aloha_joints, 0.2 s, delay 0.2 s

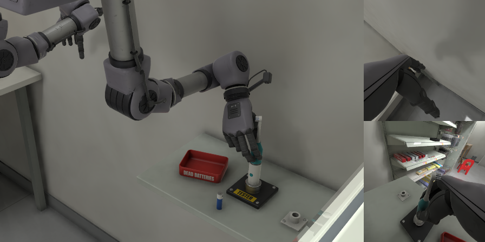R joints 3 -3 80 -39 -110 161, 336 -379 130, 16 -39 -91, -92 -40 0, 26, tips 15 25 125, 22 64 126, 5 67 126, -11 40 66, -27 37 59. L joints -11 -4 111 -38 -80 63, 375 346 196, 4 1 -100, -45 -89 -3, 96, tips 15 12 123, 26 -105 124, 5 -106 125, -16 -106 122, -40 -102 103. Torso joints 691. Base. Camera -555 -872 818, 66 55 -52, 64 -77 1
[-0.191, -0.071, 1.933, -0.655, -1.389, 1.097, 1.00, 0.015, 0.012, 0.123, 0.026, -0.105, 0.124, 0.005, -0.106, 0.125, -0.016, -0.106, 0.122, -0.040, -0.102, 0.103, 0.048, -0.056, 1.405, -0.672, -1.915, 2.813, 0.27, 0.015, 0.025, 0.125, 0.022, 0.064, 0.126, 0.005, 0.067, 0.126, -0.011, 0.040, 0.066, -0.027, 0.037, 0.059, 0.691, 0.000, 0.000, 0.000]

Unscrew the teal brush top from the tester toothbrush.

[-0.191, -0.072, 1.933, -0.655, -1.388, 1.097, 1.00, 0.015, 0.012, 0.123, 0.026, -0.105, 0.124, 0.005, -0.106, 0.125, -0.016, -0.106, 0.122, -0.040, -0.102, 0.103, -0.126, -0.082, 1.566, -0.821, -1.627, 2.472, 0.07, 0.018, 0.060, 0.111, 0.021, 0.049, 0.120, 0.005, 0.050, 0.119, -0.011, 0.040, 0.062, -0.027, 0.038, 0.057, 0.691, 0.000, 0.000, 0.000]
